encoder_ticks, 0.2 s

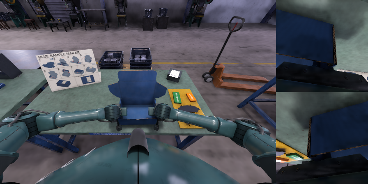R joints 43 36 -77 112 -162 81 -105, 449 -116 49, 54 -2 -84, 1 100 -1, 9. L joints 50 38 -87 113 -161 77 -97, 449 119 47, 55 0 -83, -1 100 -1, 9. Torso joints 476. Base. Head 0 46. Camera 110 0 585, 70 0 -72, 0 -100 0
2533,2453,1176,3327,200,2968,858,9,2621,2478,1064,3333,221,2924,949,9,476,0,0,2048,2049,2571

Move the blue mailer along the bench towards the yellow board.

2534,2446,1175,3323,195,2980,864,0,2621,2476,1064,3333,220,2928,953,0,476,1,-23,2048,2048,2570
